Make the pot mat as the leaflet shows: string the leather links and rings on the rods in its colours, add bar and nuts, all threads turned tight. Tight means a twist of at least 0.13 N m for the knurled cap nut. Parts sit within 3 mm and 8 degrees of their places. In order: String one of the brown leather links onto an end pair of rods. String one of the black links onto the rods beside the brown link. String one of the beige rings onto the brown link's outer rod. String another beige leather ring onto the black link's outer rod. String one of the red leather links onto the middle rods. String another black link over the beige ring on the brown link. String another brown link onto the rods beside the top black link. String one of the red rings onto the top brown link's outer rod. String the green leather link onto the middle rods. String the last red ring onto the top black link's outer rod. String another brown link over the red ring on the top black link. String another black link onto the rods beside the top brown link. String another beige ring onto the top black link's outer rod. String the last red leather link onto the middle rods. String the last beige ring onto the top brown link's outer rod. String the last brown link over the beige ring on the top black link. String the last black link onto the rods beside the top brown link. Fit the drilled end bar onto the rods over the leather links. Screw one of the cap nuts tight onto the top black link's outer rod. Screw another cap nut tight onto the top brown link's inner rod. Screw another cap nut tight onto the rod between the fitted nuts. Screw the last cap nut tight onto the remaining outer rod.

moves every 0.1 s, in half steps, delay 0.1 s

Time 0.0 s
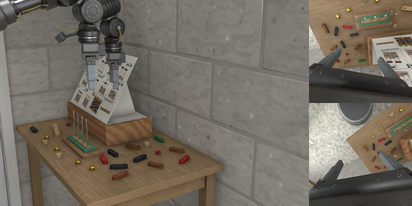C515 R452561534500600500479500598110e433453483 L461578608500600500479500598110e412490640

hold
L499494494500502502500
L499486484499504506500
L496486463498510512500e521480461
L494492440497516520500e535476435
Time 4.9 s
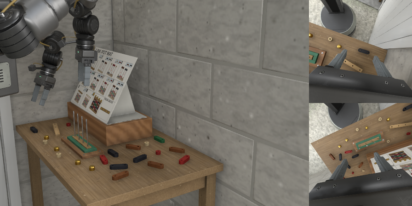C515 R436577600489599497471500596079e471474556 L365616662466590474438500579079e345516653

R565552464498572510500e589570440 L461596512495510505500
R565550466500574512500e585576427 L476574508497508504500e515572486
R565550466502574513500e579576420 L489550504
R565550466504574511500 L498524500500502502500
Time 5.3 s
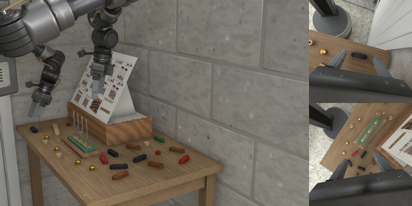C515 R448586595482598503516500599079e484485547 L360630664462588473443501582079e347528651

R563548466505574509500
R563548466507576509500
R562548468509576510500
R564550468509576508500e537568405
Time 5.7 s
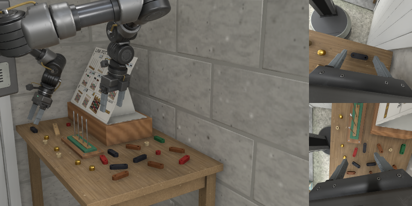C515 R462598587480596519569500572079e499501524 L360632664461588473443500582079e349532650

R567550467509574506500
R567550467511574506500
R567552467511574504500
R567554465512574502500
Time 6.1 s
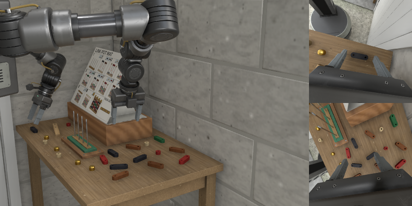C515 R476608581490594534596500527079e504514507 L360632664461588473443500582079e349532650

R571556463512574500500
R573558464513570498500
R575562462511568498500e496538463
R571564463509564497500
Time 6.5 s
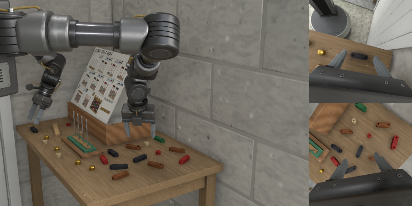C515 R491620573510591541597500477079e504523496 L360632664461588473443500582079e349532650

R560562470509554495500
R542552479507540495500
R524538488505526497500
R509520497502512498500
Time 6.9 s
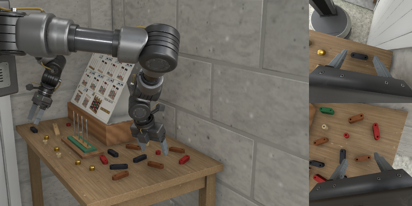C515 R501631568524588540586500449079e503529494 L360632664461588473443500582079e349532650

hold
hold
hold
hold
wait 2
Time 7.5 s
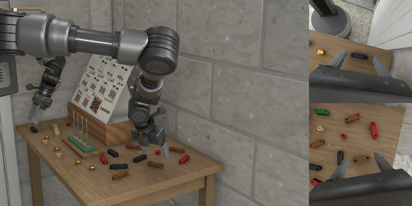C515 R501632568525588540585500447079e503530494 L360632664461588473443500582079e349532650

R498498502
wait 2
R500500500
hold
R500508500
R500522500500498500500
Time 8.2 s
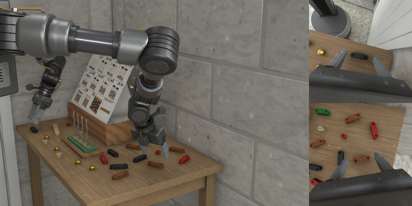C515 R501632569525588540585500447079e503530495 L360632664461588473443500582079e349532650

R500536500
R502544500500498500500
R500538500
R500526498
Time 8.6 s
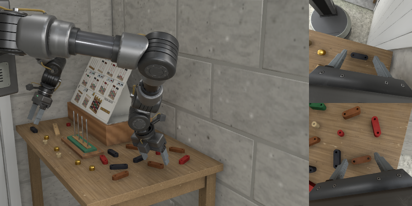C515 R501640569524588540586500448079e503535497 L360632664461588473443500582079e349532650

R500512500
hold
R498500500
R500500500500500500474
hold
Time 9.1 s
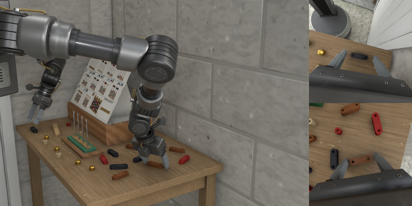C515 R501642568524588540586500448079e502536498 L360632664461588473443500582079e349532650

R500500500
hold
R498496500
R496484501
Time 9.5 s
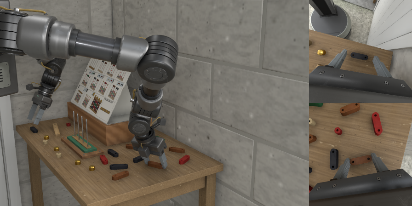C515 R501642568524588540586500448063e502536498 L360632664461588473443500582079e349532650

R491466505500502500500
R473448518500506500500
R450438532500510500500
R429444545500512500500
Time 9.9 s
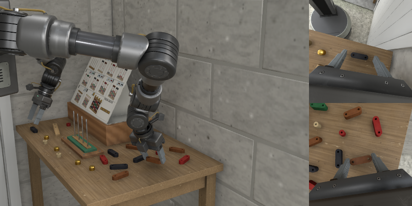C515 R498636570525588540585500447063e503533497 L360632664461588473443500582079e349532650

R418452553500514500500
R413462558498518500500e489484636
R410464562498520500500e474482662
R412462562498520500500e457476671
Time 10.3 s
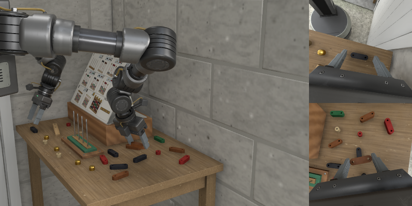C515 R481625581529588537578501437063e500529523 L360632664461588473443500582079e349532650

R415458560498520500500e439470668
R417454559498520498500e425458668
R416450555498520498500e403434664
R413448548500520500500e387410651
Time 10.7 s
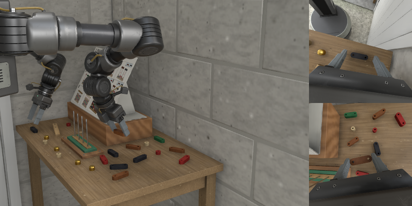C515 R463616593534588533569500428063e486521555 L360632664461588473443500582079e349532650

R411448544500520500500e372398632
R408452539498518500500e365408611
R409458535498516500500e372428586
R414470530498512500500e390456564
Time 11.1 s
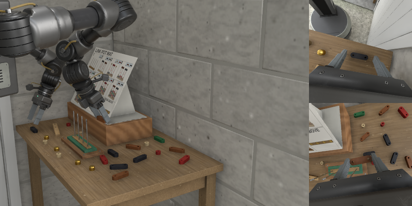C515 R448608600537588529560501420063e467506574 L360632664461588473443500582079e349532650

R427486524500510500500e407474547
R451502516500506500500e434488531
R474514508e458498519
R491514503e480502509
